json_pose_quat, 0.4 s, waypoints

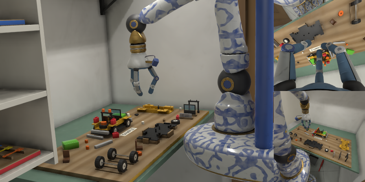R 388 72 213, -2 -2 -100, 80 60 -2, 25, tips 0 -33 146, 12 7 146, -12 7 146. Base. Camera -203 1212 471, 46 -86 -20, -89 -46 -6
{"arm": {"position": [0.388, 0.072, 0.213], "rotation": [0.003, -0.446, -0.895, 0.011], "gripper": 0.025, "thumb": [0.000, -0.033, 0.146], "index": [0.012, 0.007, 0.146], "middle": [-0.012, 0.007, 0.146]}, "base": [0.000, 0.000, 0.000]}

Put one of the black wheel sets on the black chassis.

{"arm": {"position": [0.411, 0.191, 0.131], "rotation": [0.000, -0.614, -0.790, 0.009], "thumb": [0.000, -0.034, 0.146]}}
